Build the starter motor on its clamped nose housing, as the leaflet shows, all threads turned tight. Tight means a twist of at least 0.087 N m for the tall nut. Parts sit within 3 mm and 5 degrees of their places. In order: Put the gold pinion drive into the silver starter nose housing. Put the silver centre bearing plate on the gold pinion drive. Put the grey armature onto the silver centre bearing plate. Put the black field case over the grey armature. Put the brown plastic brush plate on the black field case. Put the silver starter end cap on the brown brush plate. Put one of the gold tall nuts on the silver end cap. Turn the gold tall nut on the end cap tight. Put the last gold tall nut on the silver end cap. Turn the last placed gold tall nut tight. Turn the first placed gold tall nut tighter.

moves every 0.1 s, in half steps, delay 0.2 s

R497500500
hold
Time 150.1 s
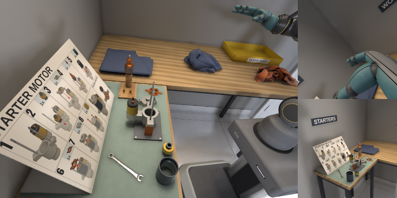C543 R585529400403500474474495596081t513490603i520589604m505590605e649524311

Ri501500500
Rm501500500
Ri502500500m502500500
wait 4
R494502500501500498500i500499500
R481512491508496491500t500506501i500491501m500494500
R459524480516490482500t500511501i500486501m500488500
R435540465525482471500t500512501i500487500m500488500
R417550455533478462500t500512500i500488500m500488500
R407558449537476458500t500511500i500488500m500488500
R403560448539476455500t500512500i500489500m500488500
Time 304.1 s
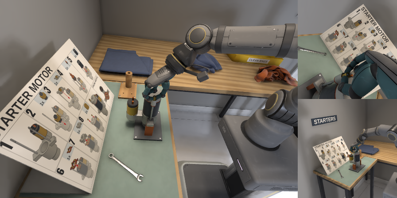C543 R510585339500600499404500473001t515529590i516547592m505539552e603525315

R502500501500560500500t502513493i502487491
R502500501500562500500t502515491i503485489e503552423
R502500501500562500500t503517490i504483488
R502500501500562500500t503519488i504482486
R502500501500558500500t504519488i504481485
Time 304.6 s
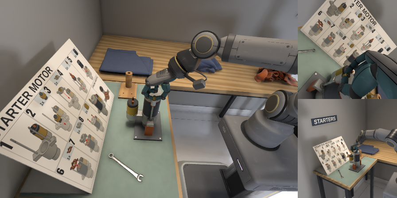C543 R510585339500600500401500516001t514529590i516547592m505538553e605534300

R502500501500540500500
Rt504518489i504482486
Rt504519488
Ri505481485
hold
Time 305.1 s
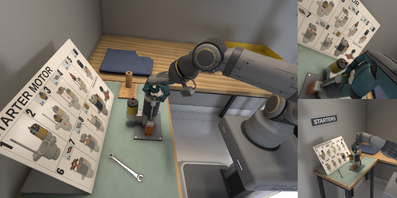C543 R510585339500600500412500547001t515529590i516547592m505538553e603542293

R502500501500504500500
R502500501500518500500
R502500501501536498500
R502498501501548498500e477556472
R502500501500552500500
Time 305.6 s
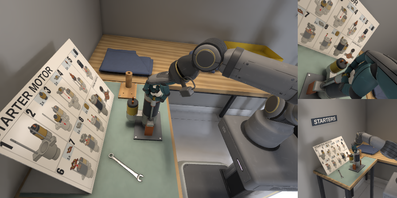C543 R510585339500600499413500550001t514529590i515547592m505538553e603543292

R502500501500552500500t503518489i504482486
R502500501498552499500t503515491i503485489
R502500501498552499500t503514492i503485490e472526499
R500500500500548500500t503510494i502488492m500501499
R500500500500534500500t502508496i501490494
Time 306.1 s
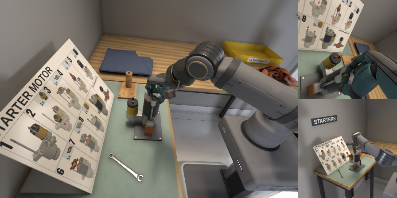C543 R510585339500600500443500582001t514529590i516547592m505538553e596556287

hold
Rt502511494i501488492
Rt503513493i501487490m500499501
Rt503515492i501485489
Rt502512494i501487491
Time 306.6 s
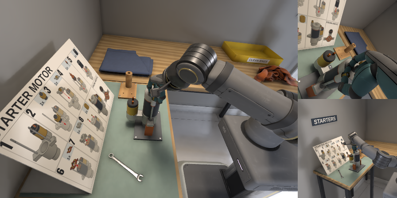C543 R511585339500600500460500592001t515529590i518547592m505539552e594558287

R500496500t501504498i501495497m500501500
Rt500499500i501500500m500501499
Rt500498500i501501500
Rt500498500i500502500
Rt500497500i500502500
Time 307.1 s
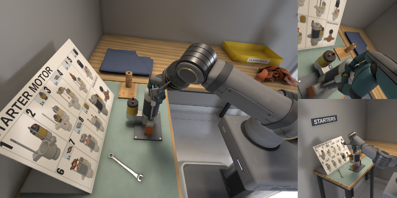C543 R510585339500600500460500591002t515529590i517548592m505538552e594557288

Rt500495500i500507499m500499502
Rt500497500i499506499m500498506
Ri498504499m500499507
Ri498501500m500499506
Rm500500505
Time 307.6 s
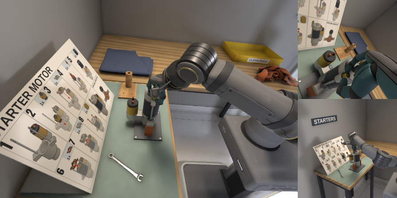C543 R510585339500600500459500591010t514524590i516555591m505537556e594557288

R499500504
hold
hold
Rm500500501
hold
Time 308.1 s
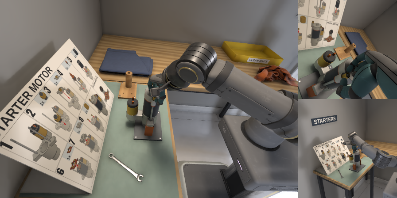C543 R510585339500600500459500591010t514524590i515555591m505537562e594557288

Ri499500500
R500490503500498500500
R500474503500496500500
R500470503500486500500
R500480503500470500500
R499492502500454500500
R499498502500442500500
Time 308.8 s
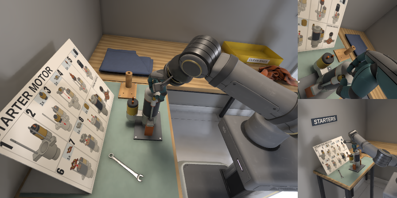C543 R510581339500600500454500589010t514524590i514555592m505537562e594555288

R499498502500436500500
R499500502500434500500
R499500502499434502500
R499500502499432502500
R500500503500432500500
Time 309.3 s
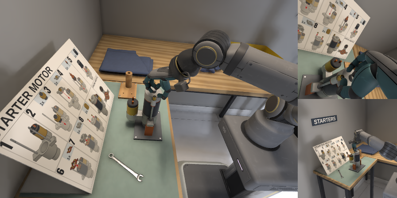C543 R510580339500600500419500558010t514524590i514555592m505537563e602544292

R499498502500432500500e515436574
R497500503500434500500
R497498503500434500500
R499498502500432500500
R499498502500432500500
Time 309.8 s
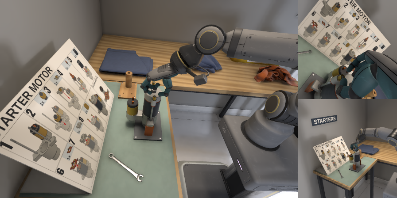C543 R510581339500600500400500509010t514524590i514555592m505537563e607528307

R499498502499432502500
R499498502499432502500
R500498500499432502500
R500500500500432500500
R498500499500434500500
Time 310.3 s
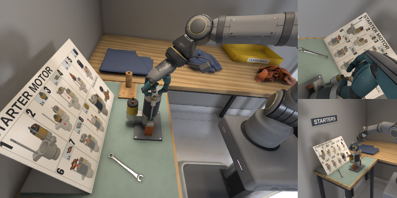C543 R510580339500600500413500451010t515524590i514555592m505537563e603522326

R499500502498438499500
R499500502498446499500
R499502502500458500500e456524496
R500500500500474500500
R500500500500488500500
